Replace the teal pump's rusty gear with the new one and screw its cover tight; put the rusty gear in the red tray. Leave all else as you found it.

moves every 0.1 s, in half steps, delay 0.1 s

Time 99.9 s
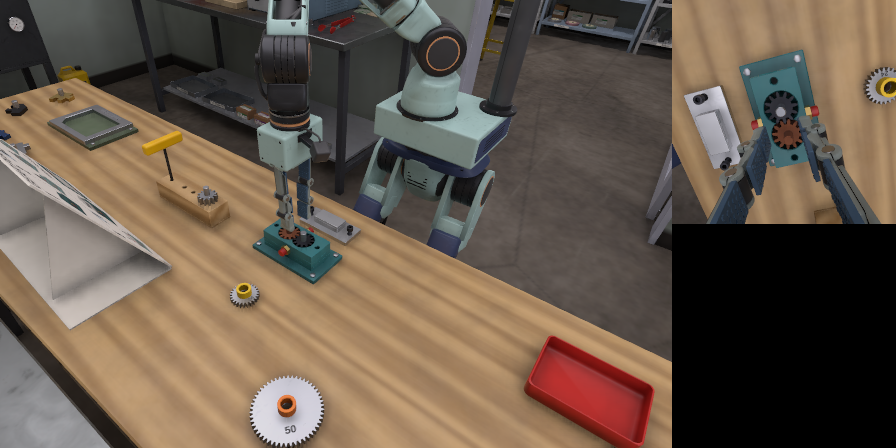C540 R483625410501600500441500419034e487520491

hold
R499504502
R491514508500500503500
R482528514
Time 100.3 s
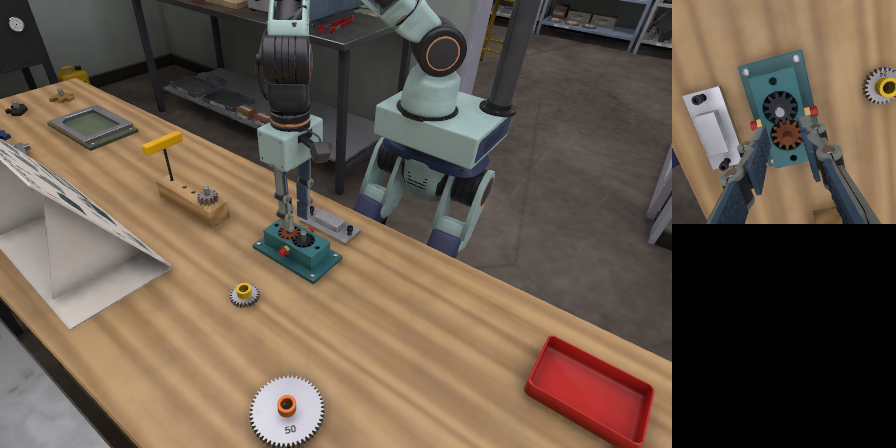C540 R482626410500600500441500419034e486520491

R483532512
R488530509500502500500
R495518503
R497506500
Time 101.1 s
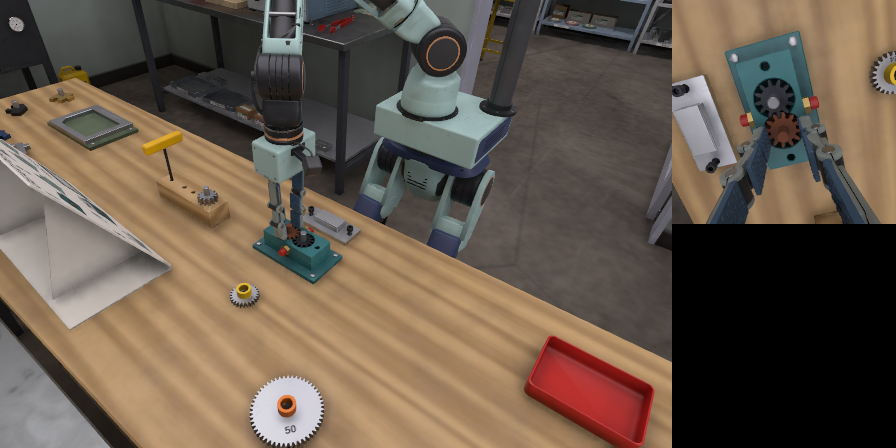C540 R479633413500600500440500420027e485523491

hold
hold
hold
hold
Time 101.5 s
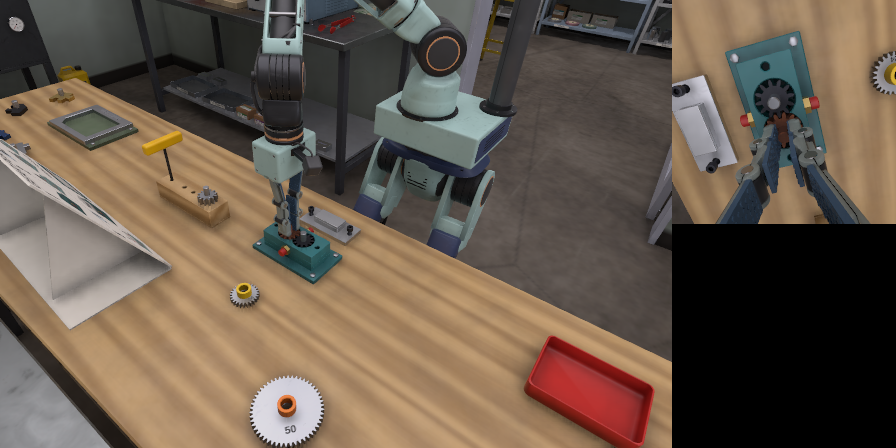C540 R479633413500600500440500420011e485523491

hold
R500480500
R500458500
R500440500e514480514
R505436497e516480512
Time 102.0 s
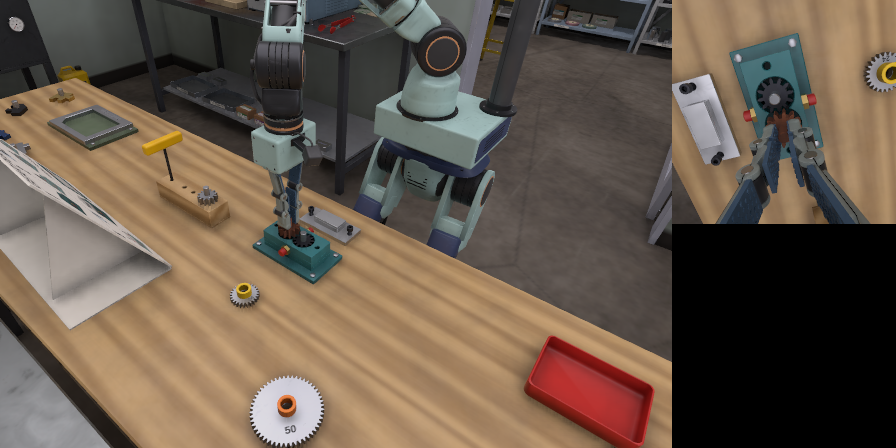C540 R479625413499600500440499420011e487519493

R530446481e519480492
R561458461e521482470
R583472446e524486450
R595484440e524492440
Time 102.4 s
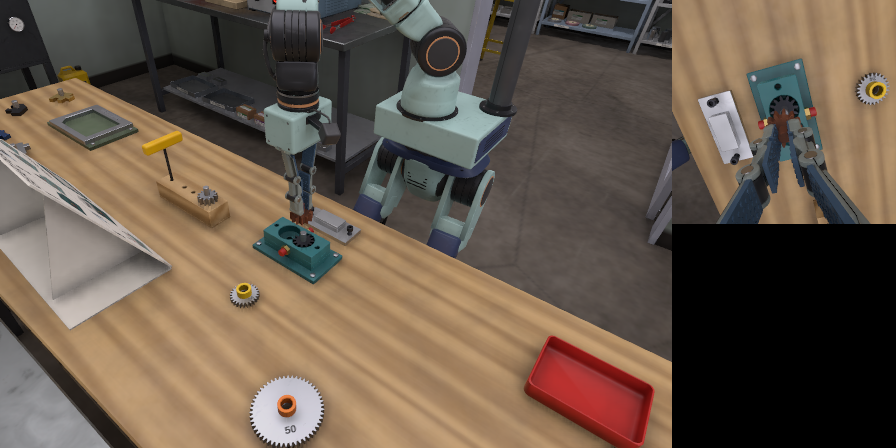C540 R491615405499600500440500420011e492515488

R599492438e524496435
R602494438e524500430
R603498436e527506427
R599500438
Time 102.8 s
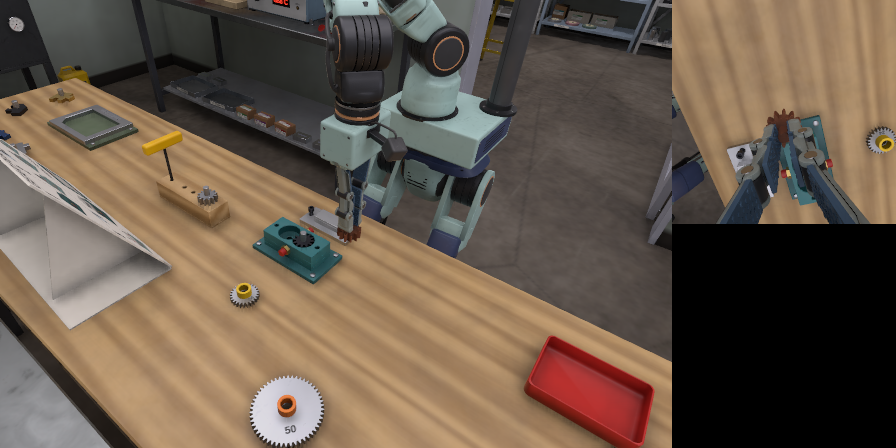C540 R510614393499600501440500420011e496515477

R601500437
R601502437
R601504437500500500500e538522423
R599504438e539528424
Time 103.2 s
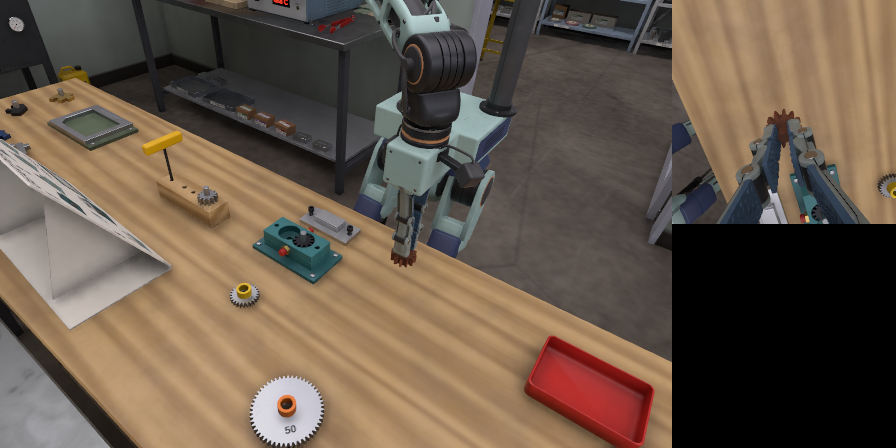C540 R535615378499600501440500420011e506519455

R601506437
R601508437
R603508436
R599510438
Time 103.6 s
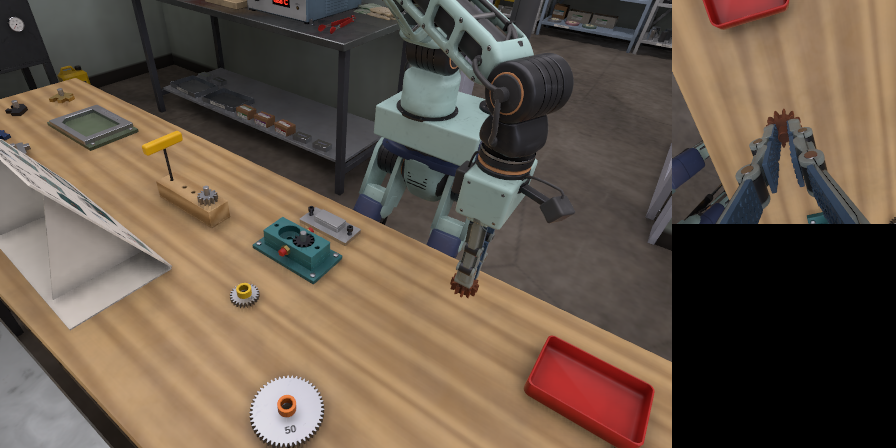C540 R554616365499600501440501420011e514524442

R599512438e568544436
R599514438e573550440
R599516438498502499500e584552444
R598518440e594556449
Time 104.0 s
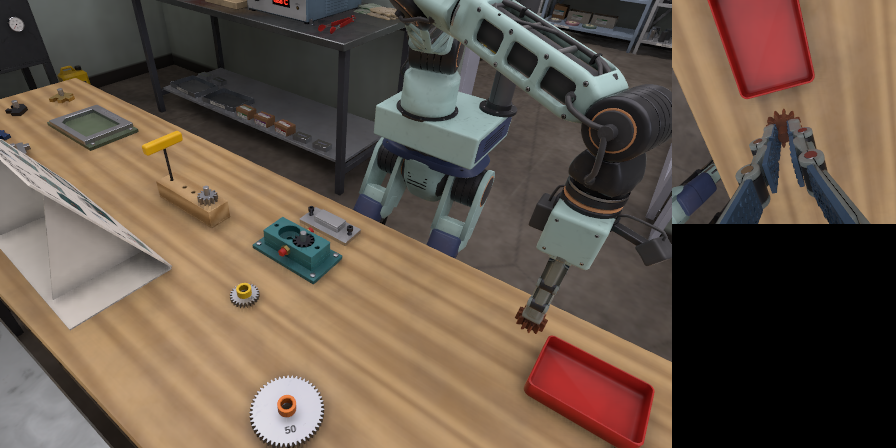C540 R578620350500600502440501420011e536537424

R594522442e597562457
R582526447e594562467
R558526462e570550482
R533524478
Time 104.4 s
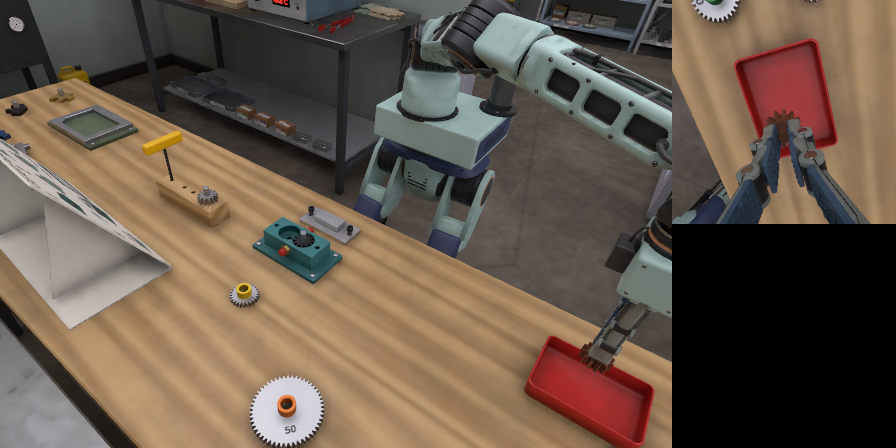C540 R596625339500600502439501421011e556550416

R511514489
hold
hold
R500498500
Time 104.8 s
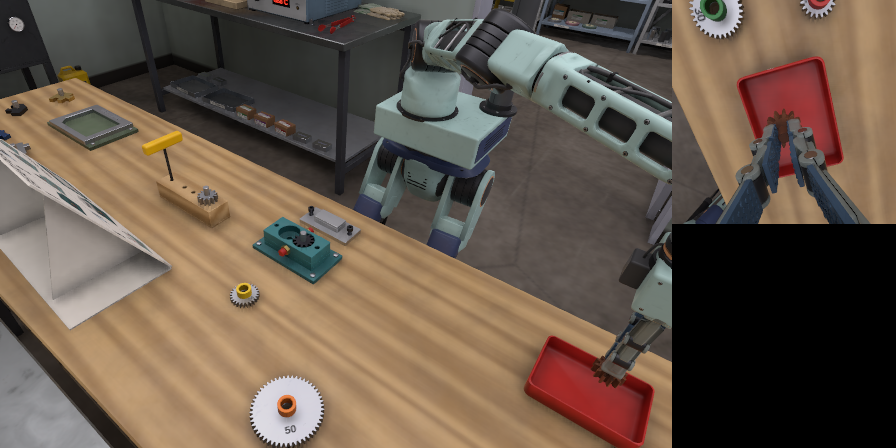C540 R598627338500600501439500421011e558553416

R498500499
R491502498
R482504496497500500500
R482512496
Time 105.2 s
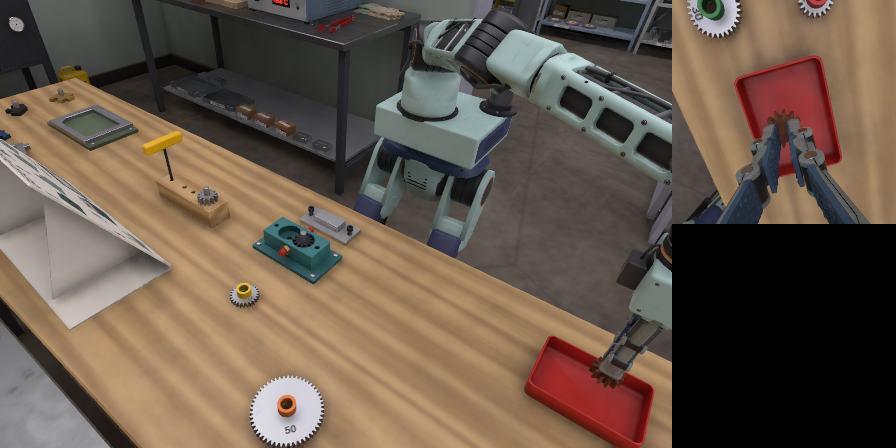C540 R596628337500600500439500421011e557552416

R487522500
R496532499
R499534502
R502528501
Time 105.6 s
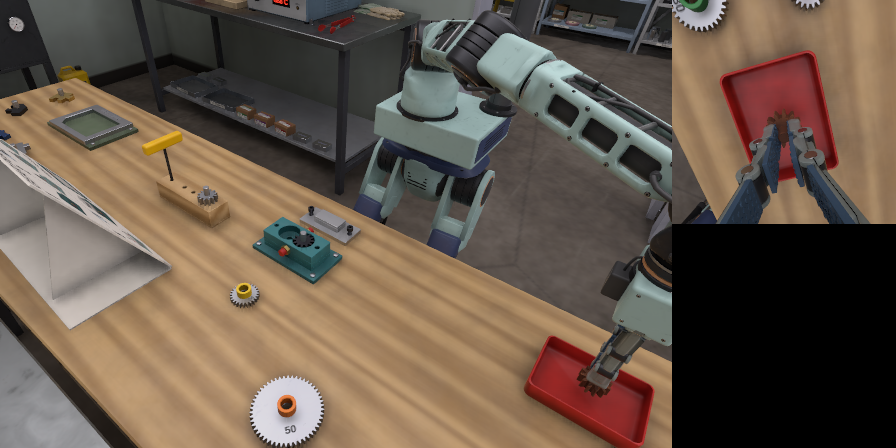C540 R594633337500600500439500421011e555553415

R500518500
R500508500
R500502500500500500523
hold
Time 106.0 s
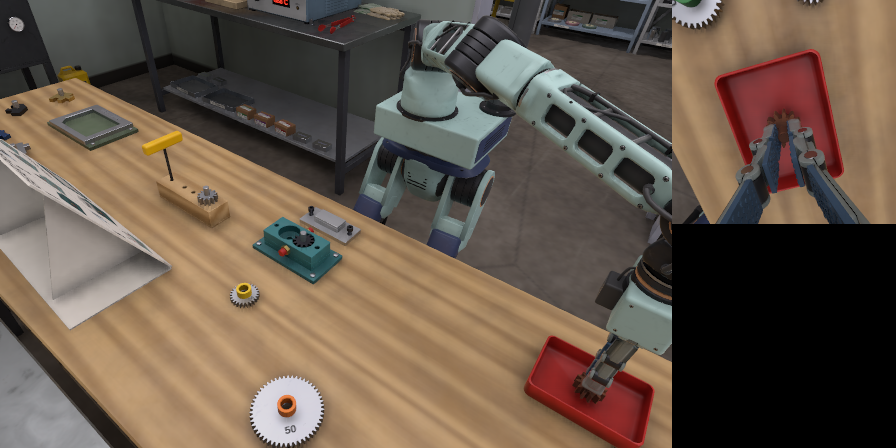C540 R594637337500600499439499421011e555555415

hold
hold
hold
hold
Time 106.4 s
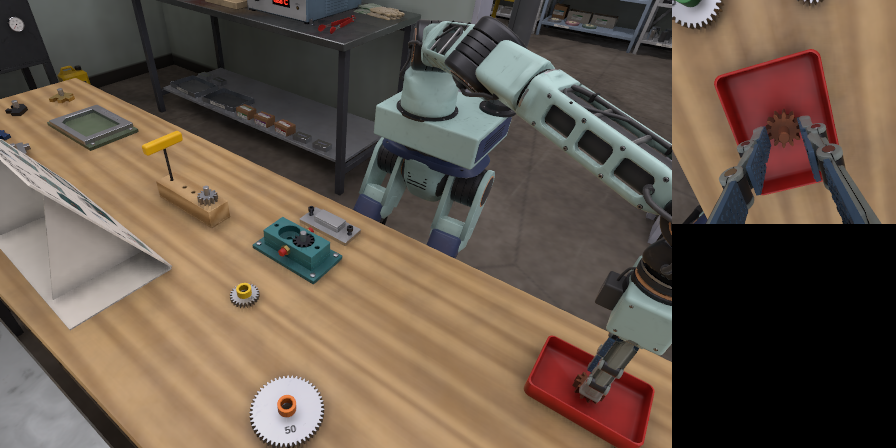C540 R594637337500600499439499421034e555555415

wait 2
R498478499
R493458502
R464452523
R433460544e411440526
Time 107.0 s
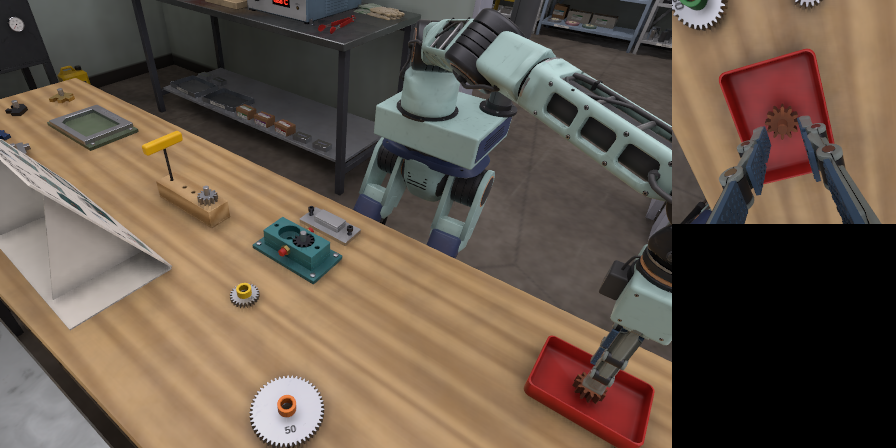C540 R592630339499600499439499420034e551549417

R408466555501500498500
R398474562
R395480565
R395484565
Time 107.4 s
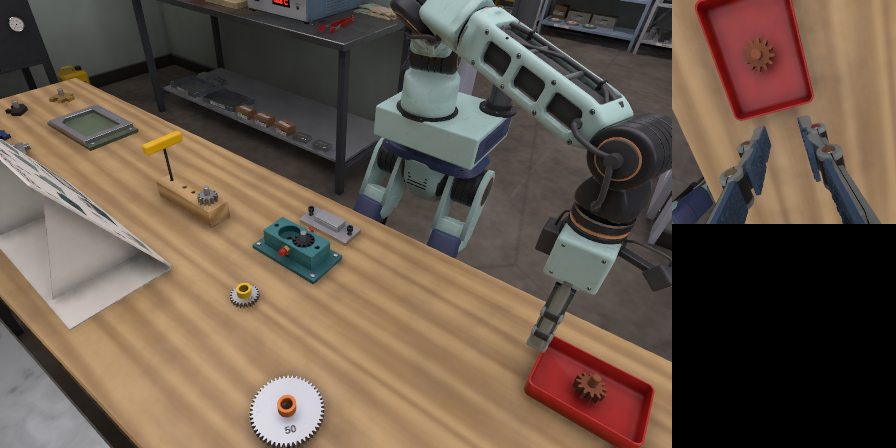C540 R570624352500600499440499420034e528535428

R395486565e418458563
R392486566e420466567
R395488565
R394490567
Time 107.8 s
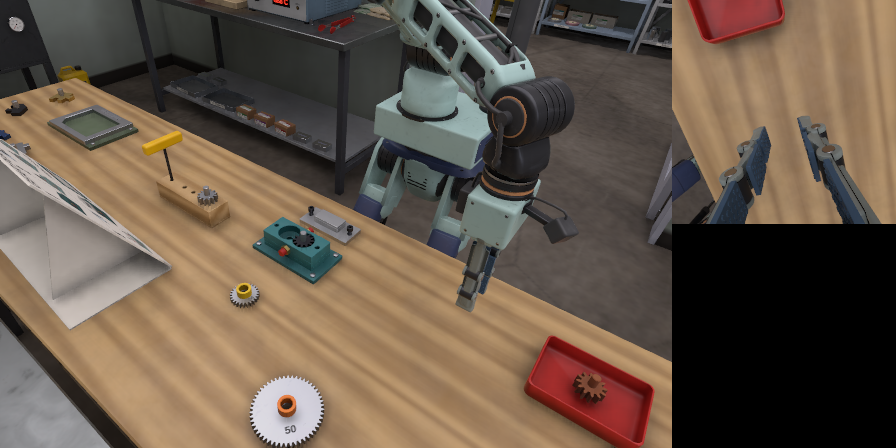C540 R548621366500600499440499420034e512526443

R394490567503500500500
R397490564e448480573
R397492564e450486573
R392494566
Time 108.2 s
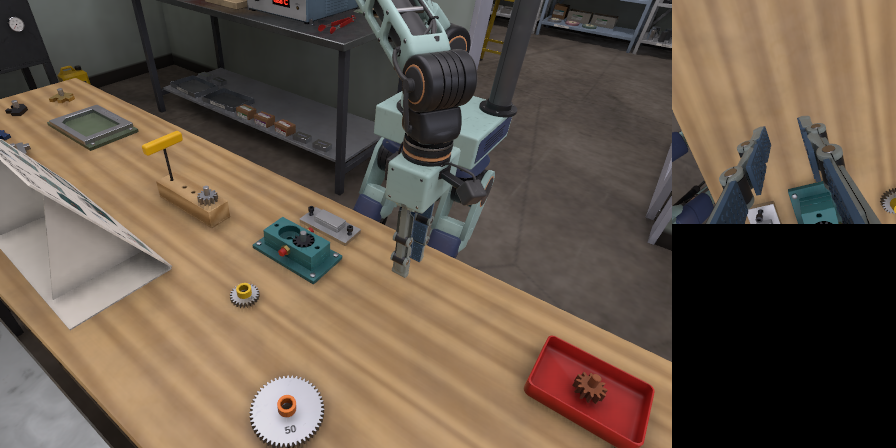C540 R527619379500600499440500420034e503521456

R394494567
R395494565
R397494564e470496571
R392496566e470502571
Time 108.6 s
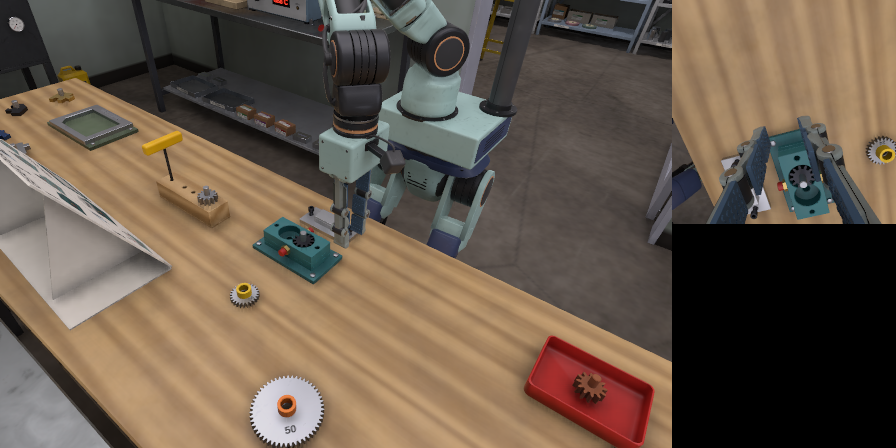C540 R501617395500600499440500420034e493517478

R395498565e477504565
R397496564502498501500e479504562
R395498565e480508561
R395500565e482510555
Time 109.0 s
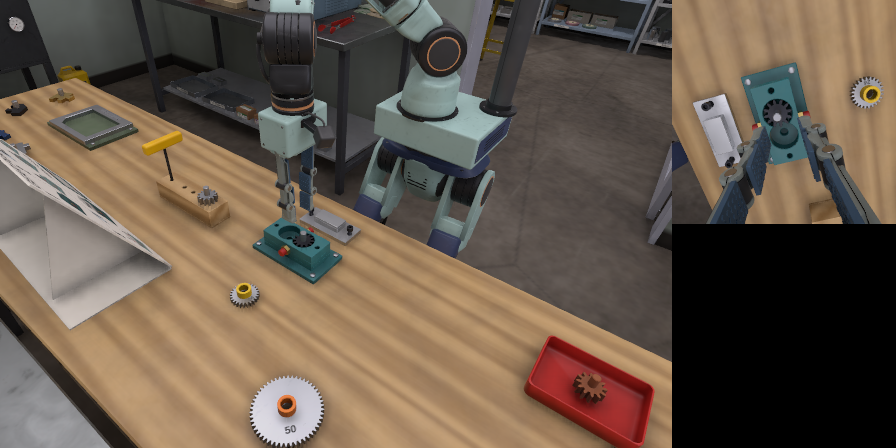C540 R481617408501600500440500420034e489518489

R395502565e483514550
R394502564e483518548
R395504565e482522542
R395506565e482524539
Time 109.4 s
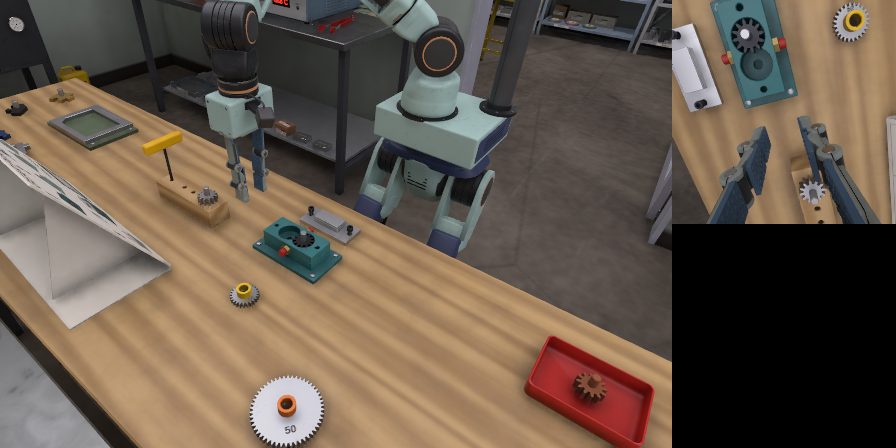C540 R458617423501600500440500420034e485521501

R401510562e481526531
R411514555e481528524
R432518541
R459520526
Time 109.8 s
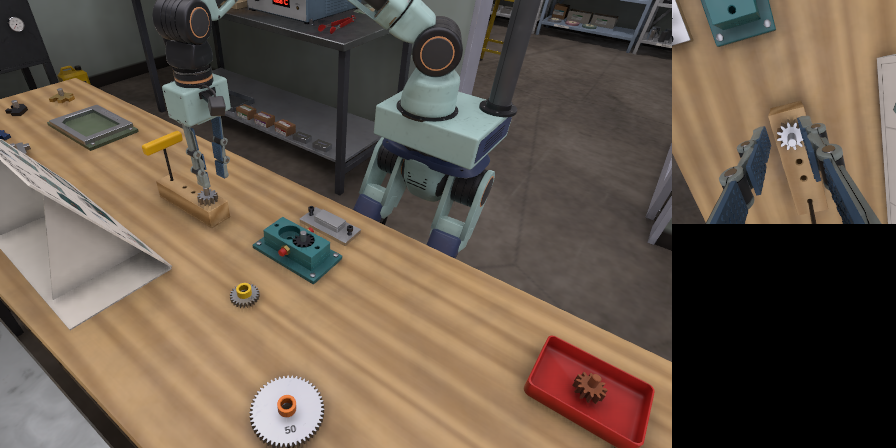C540 R436620436501600500440501420034e480529509

R483514509
hold
R501500498
hold
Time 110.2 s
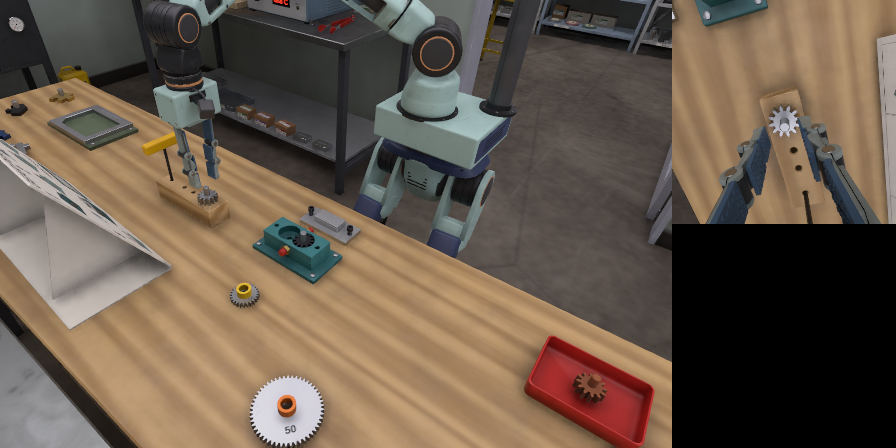C540 R434622438500600500440500420034e479530509

R500502500
R500514500
R500528497499500502500
R500534497
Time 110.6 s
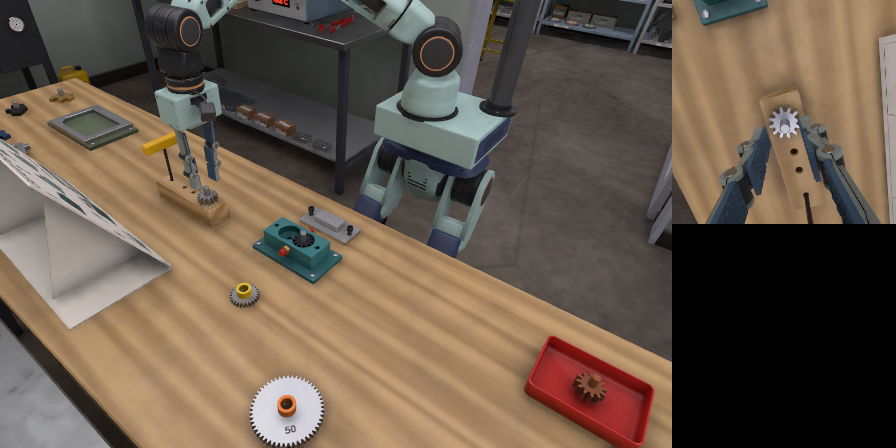C540 R434624438500600500440500420034e479530509

R500530500
R500516500
hold
hold
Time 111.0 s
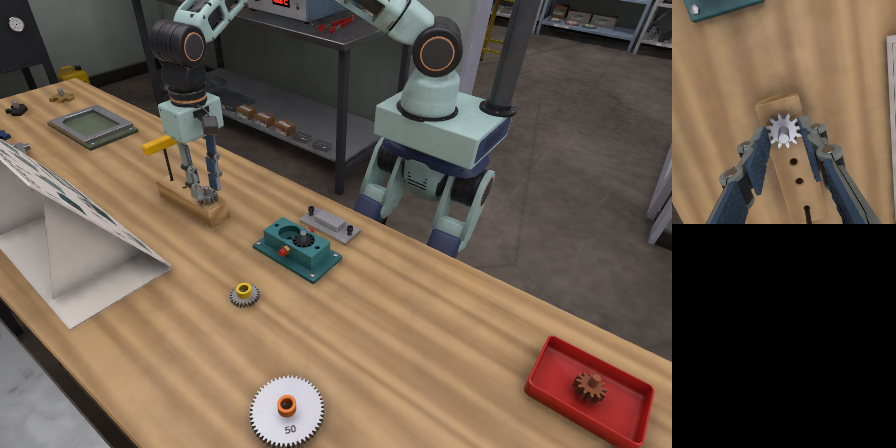C540 R434629437500600500440500420034e478532509

R500500500500500500466
hold
hold
hold
hold
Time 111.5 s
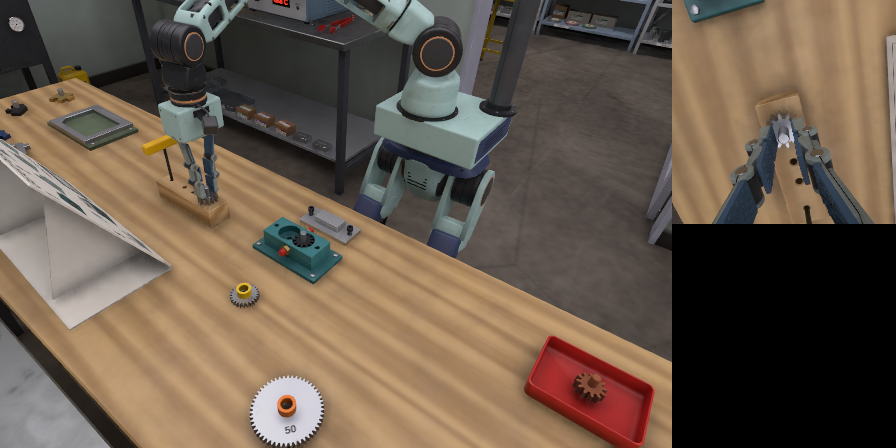C540 R434629437500600500440500420011e478532509

hold
hold
hold
R502478501
R508456496
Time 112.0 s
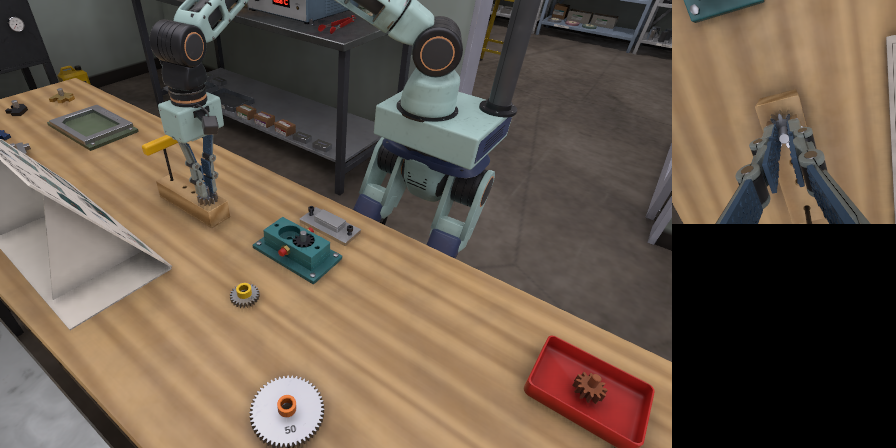C540 R434628437500600500440500420011e478531509

R536442480500506500500e518468496
R568442462501512498500e526460487
R592454450501514498500e531454476
R606468443501516498500e533456470
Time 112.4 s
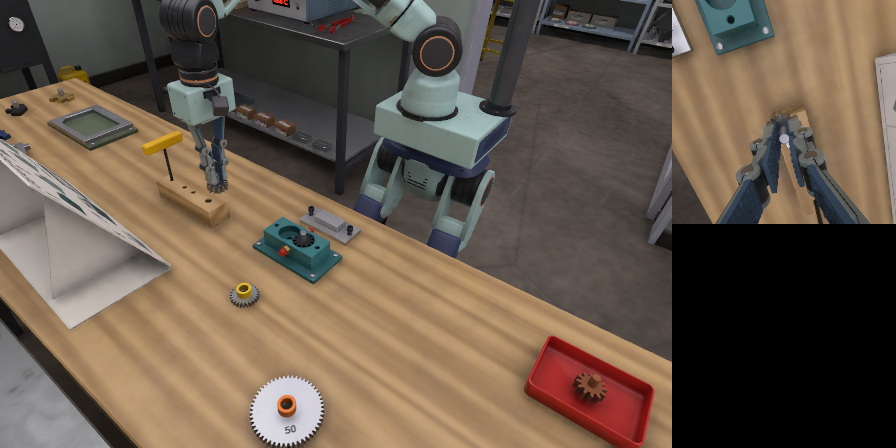C540 R447616430500600500435500424011e484522507

R610482441500518500500e530462465
R608492440500518497500e527470460
R604508442500518497500e520480455
R592524450498516499500e513490457
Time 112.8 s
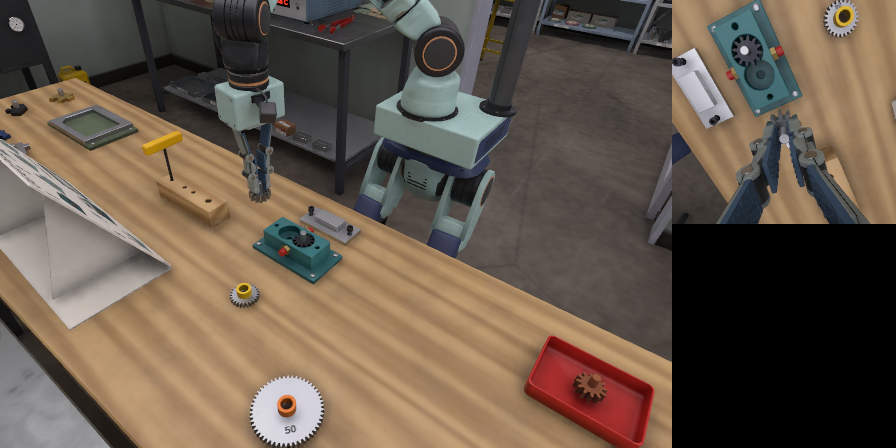C540 R471615417500600500425500434011e490515498

R560538469498510499500
R528546487
R505546497
R500538500
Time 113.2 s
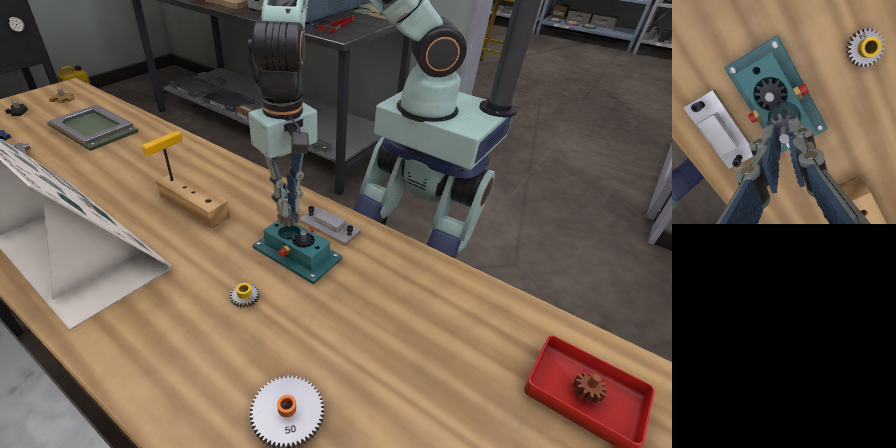C540 R479624413500600500422500437011e489517492

R500520500500500500500
R500506500
hold
hold
R500508500
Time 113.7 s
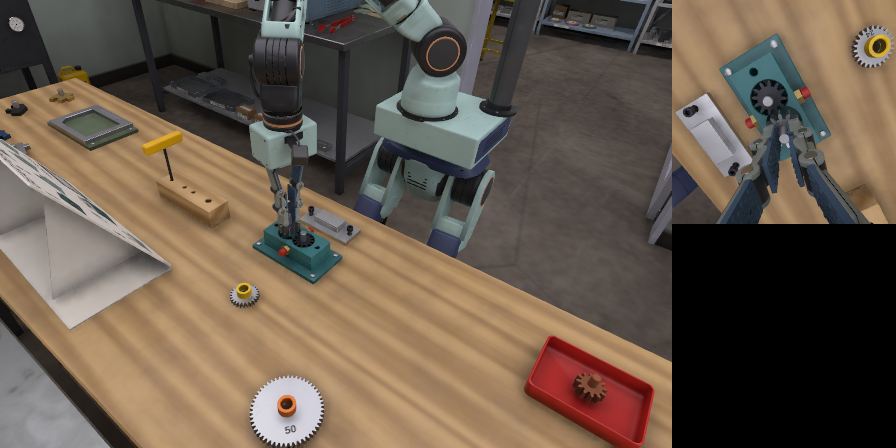C540 R479627413500600500422500438011e489518491

R500516500
R501520498
R500518500
R500516500
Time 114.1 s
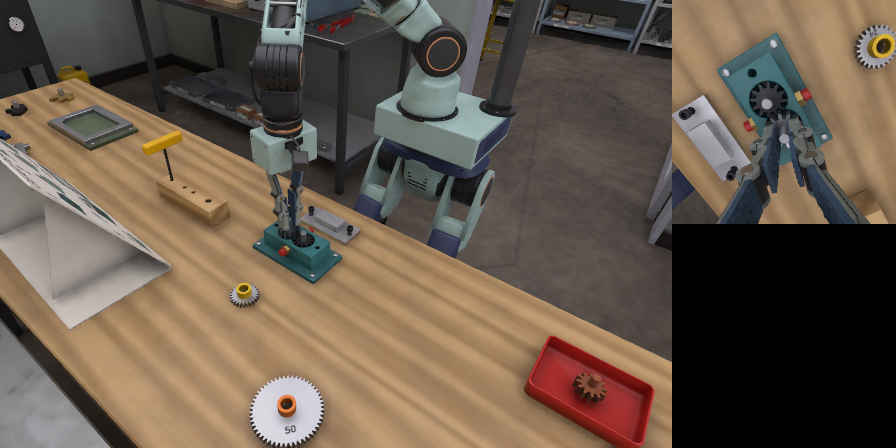C540 R479630413500600500422500437011e487520490

R502514501
hold
hold
hold
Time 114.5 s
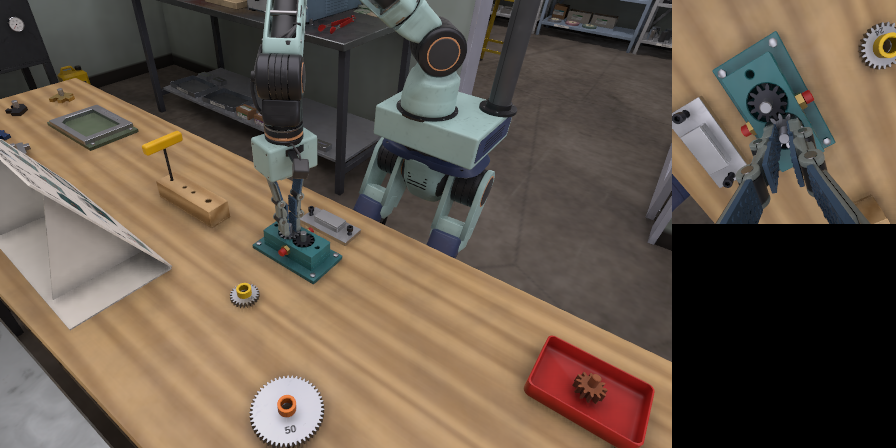C540 R479633413500600500422500437011e487520489

R500500500500500500519
hold
hold
hold
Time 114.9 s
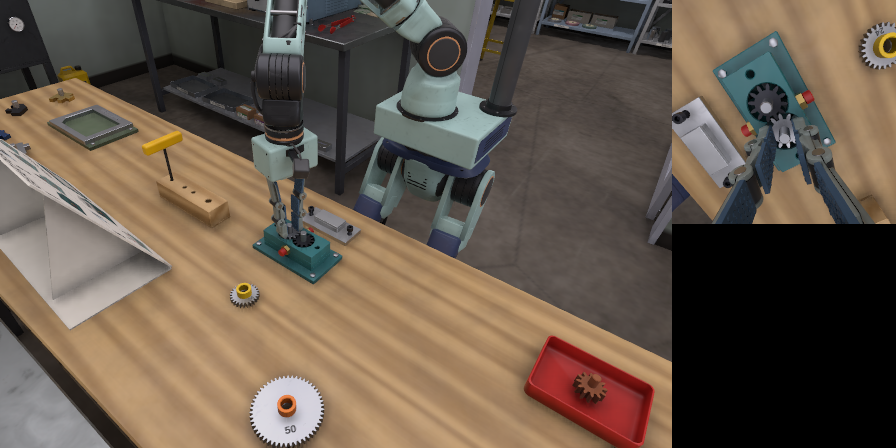C540 R479633413500600500422500437030e487520489

hold
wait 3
R500490500
R500474500
R510464510500498500522e511484519
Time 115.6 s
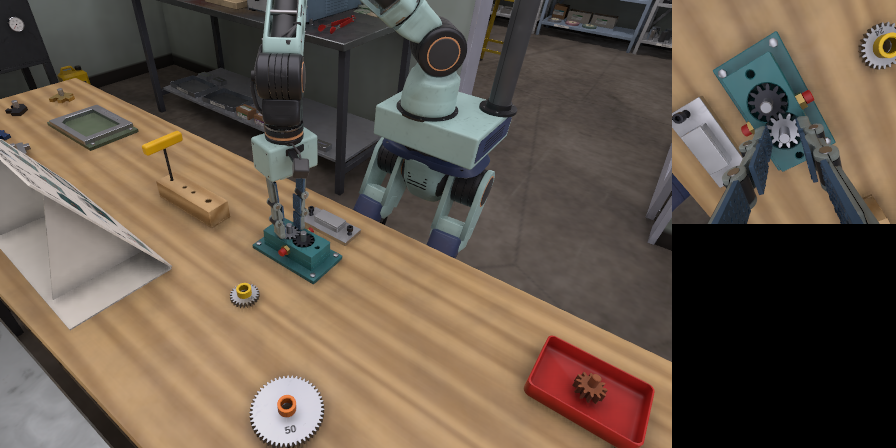C540 R479631413500600500422500437030e488519490

R529464528502490501500e518474532
R547476547502482501500
R563496562501476498500
R565518563500474497500
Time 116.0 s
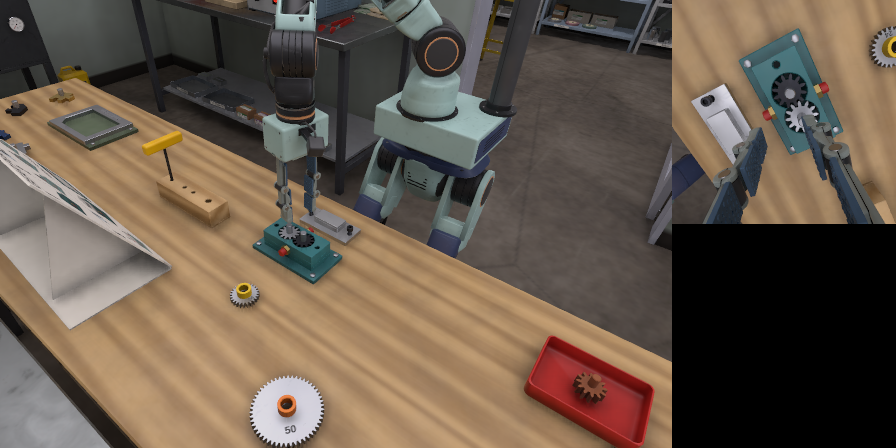C540 R485625418499600500427499432049e492514496

R560536557501476498500
R543542539501484498500
R522538520501492498500e488510499
R507526508e487512497
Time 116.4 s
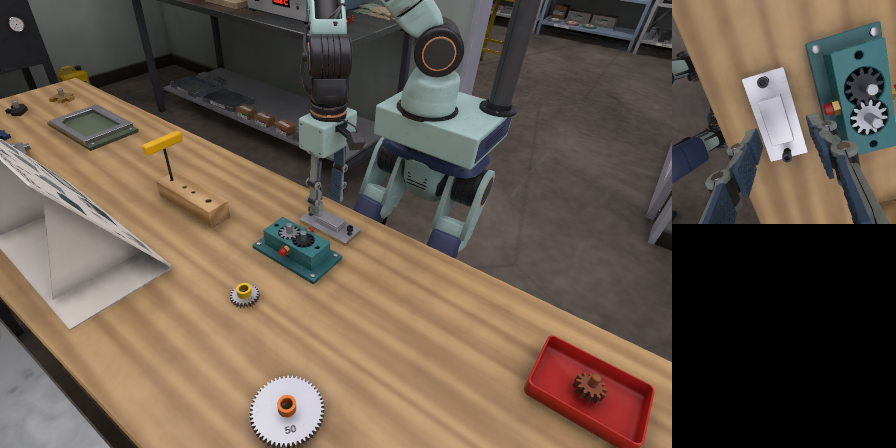C540 R498632431500600500440500420052e495511501

Re494506498
hold
hold
R500500500
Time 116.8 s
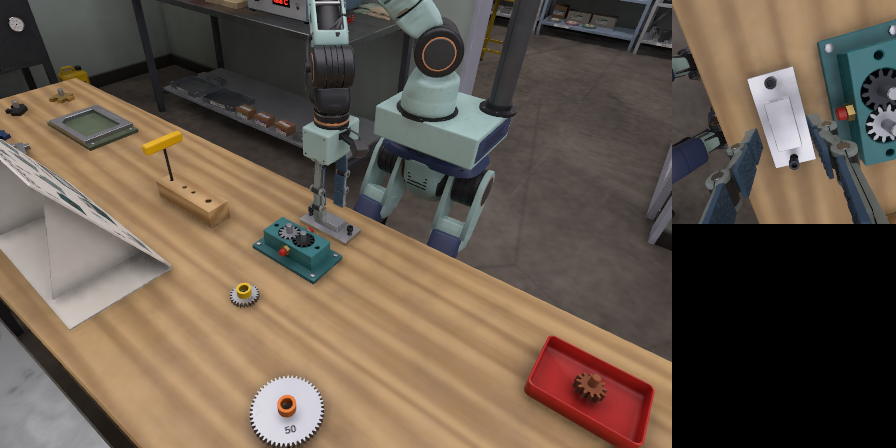C540 R498635431500600501440500420052e494512501

R500508500
R502524501500498500500
R502532501
R500532500
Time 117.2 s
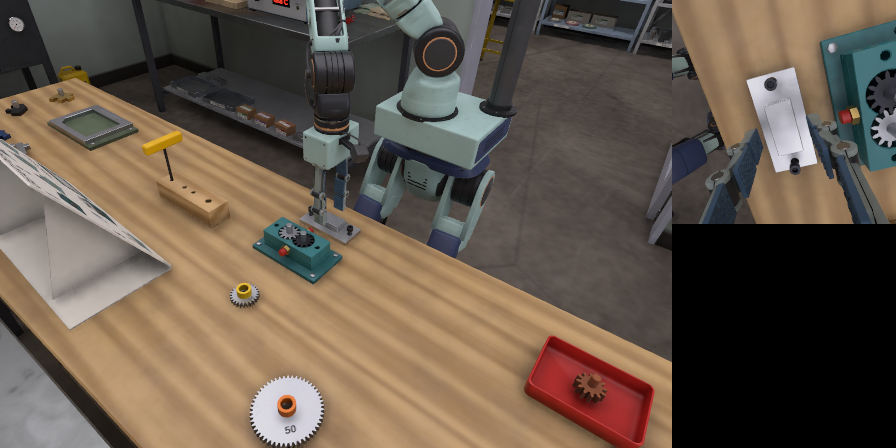C540 R498638431500600501441501420052e493513499

R500524500
hold
hold
hold
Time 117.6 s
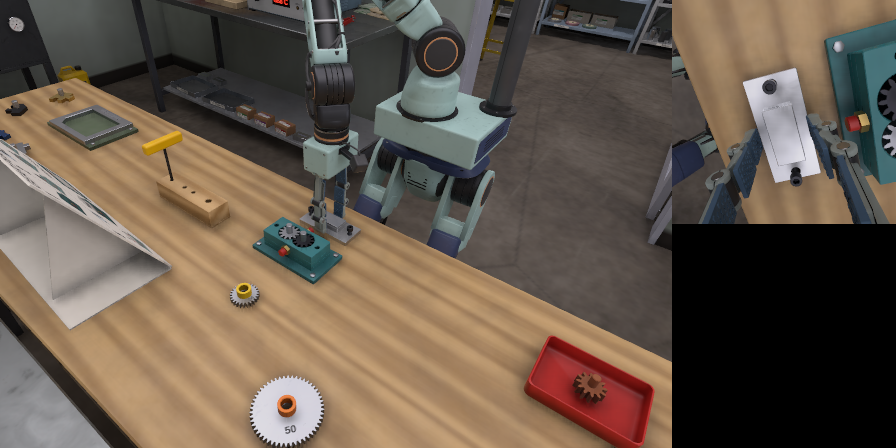C540 R499642431500600501441501420052e491515497

R498500499499500502460
R498500499499500502460
R500500500500500500460
R500500500498500499460
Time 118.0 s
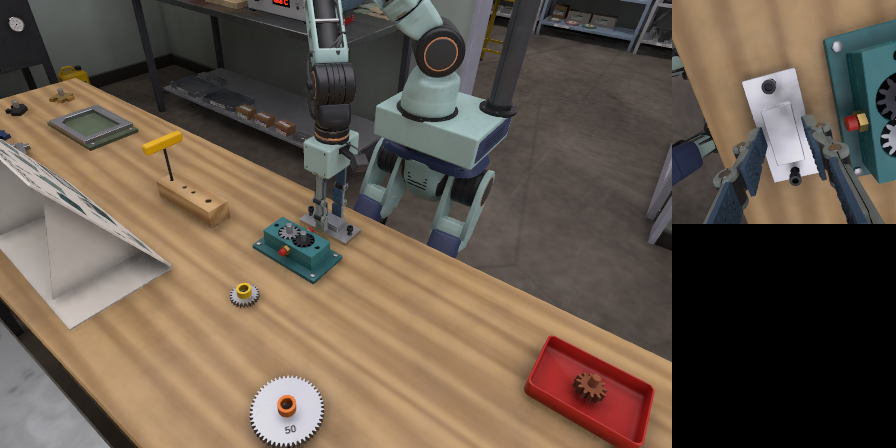C540 R498642431500600500441500420030e491514497

R500500500498500499470
R500500500500500500500
hold
hold
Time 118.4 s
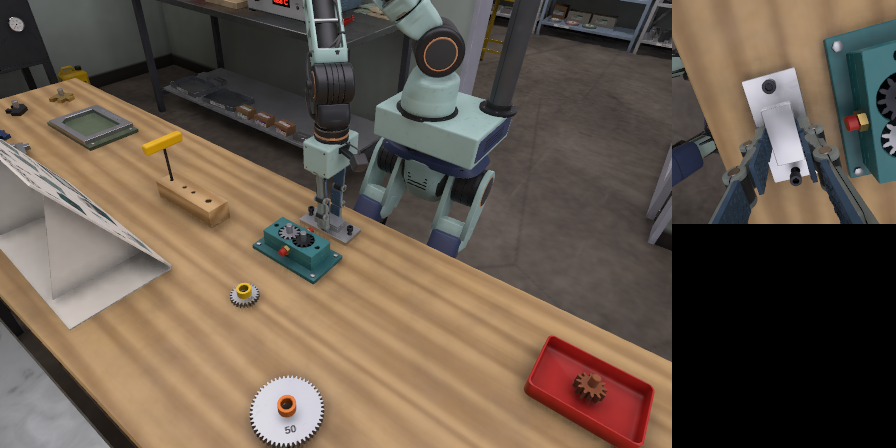C540 R498642431500600500441500420030e491514497

R500482500
R500460497
R491434488e516482525
R481418475e513486523
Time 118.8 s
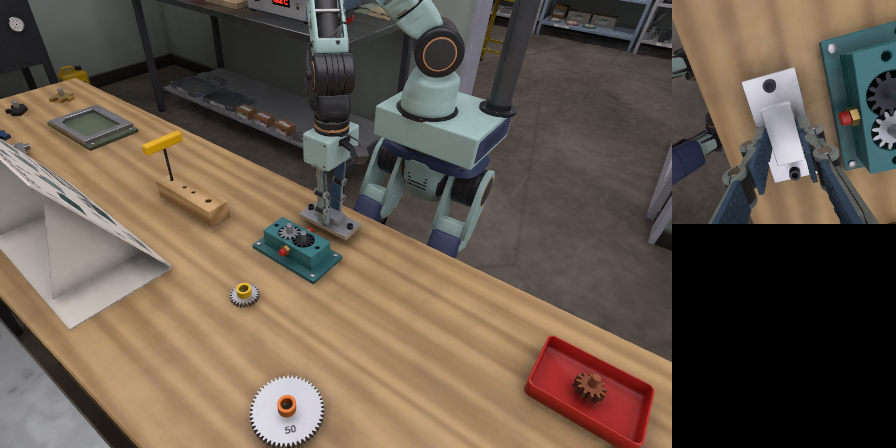C540 R498634430500600500441499420030e494511501

R465424454
R451438433
R444466423
R447492428
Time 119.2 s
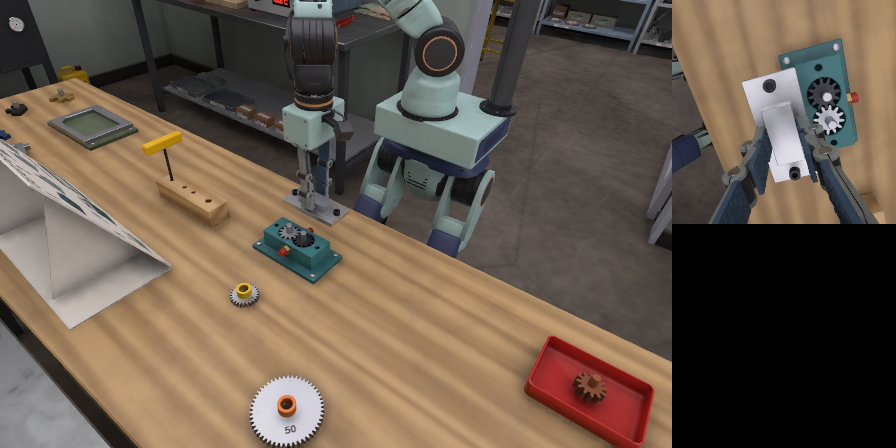C540 R490621419500600500440500420030e494512500

R463514453
R479522476
R492516491
hold
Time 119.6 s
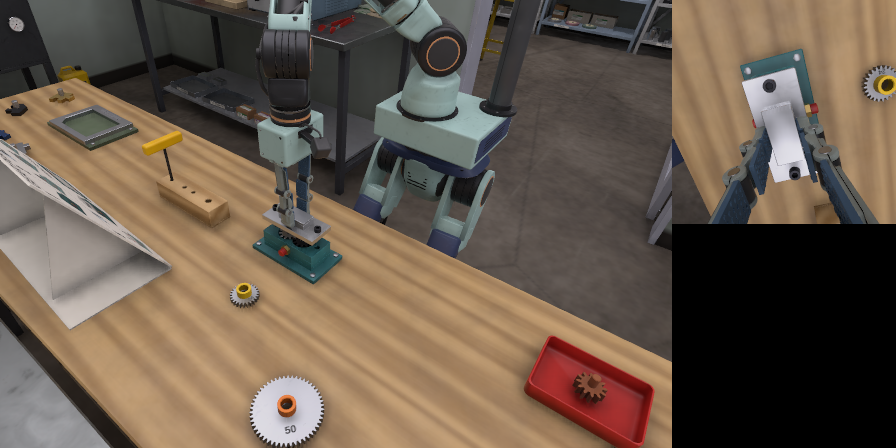C540 R483624410500600500440500420030e488518491

R500498500
hold
hold
hold
R502508501e493510499
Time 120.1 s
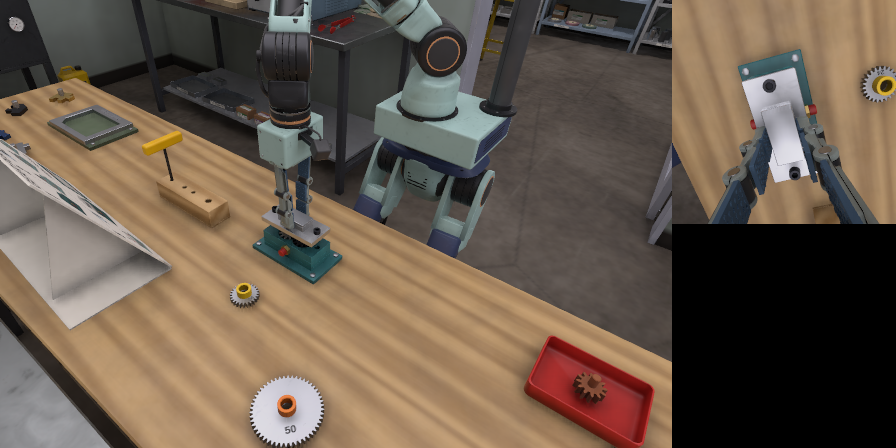C540 R482624410500600500440500420030e488518490

R502518501
R502520501501500498500
R500518500
R500518500
